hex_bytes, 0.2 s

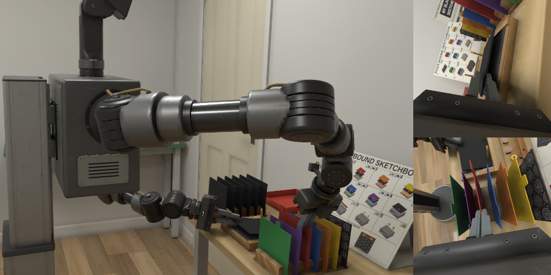R 273 415 1081, -21 87 45, 92 2 40, 1. L 111 503 1335, 98 17 -13, -19 98 -8, 13. Base. Camera 544, 1 17 99, 100 -3 0

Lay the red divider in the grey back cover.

8F97F7654800800800FFF800800800800800800D62800800800
